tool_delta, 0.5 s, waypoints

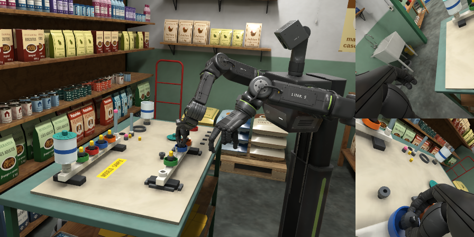R 40 496 1324, -1 100 0, -42 -1 91, 18, tips 7 22 104, 20 53 105, 6 53 105, -9 36 47, -18 35 43. L 156 334 873, 0 100 0, 91 0 42, 69, tips 13 2 105, 20 -80 105, 5 -80 105, -8 -33 55, -18 -33 50. Base. Camera 598, 1 28 96, 100 -5 0

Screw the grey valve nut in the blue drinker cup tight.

R501500499500499501486t503503500i500499499m500498499r500501500l500500500 L500500500500500500499t500499500i500500500m500500500r500499499l500500500 B500500500
